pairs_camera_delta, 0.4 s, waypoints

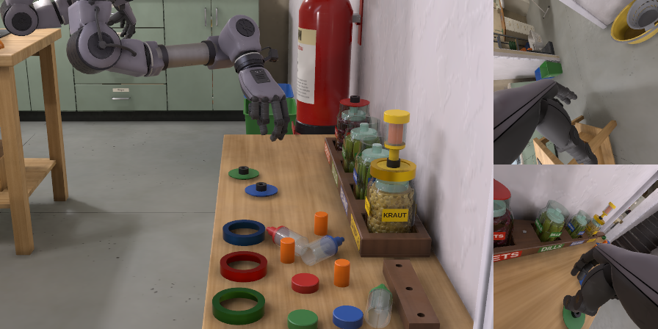R 51 -70 1477, 2 96 29, 49 24 -84, 38, tips 15 20 124, 23 73 125, 5 73 125, -11 40 66, -27 38 59. L -429 -408 2183, -65 63 42, -64 -15 -76, 96, tips 15 12 123, 26 -105 124, 5 -106 125, -16 -106 122, -40 -102 103. Base. Camera 507, 0 -95 -33

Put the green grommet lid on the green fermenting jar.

R: position x=-58 y=+53 z=-7 rotation rx=+2.4 ry=-0.5 rz=+0.6 grip=+1 thumb thumb_x=+0 thumb_y=+2 thumb_z=+0 index index_x=+0 index_y=-1 index_z=+0 middle middle_x=+0 middle_y=-1 middle_z=+0 ring ring_x=+0 ring_y=+0 ring_z=-1 little little_x=+0 little_y=+0 little_z=+0 | L: position x=+0 y=+0 z=+0 rotation rx=+0.1 ry=+0.0 rz=+0.0 | base forward=+0 left=+0 turn_left=+0.0
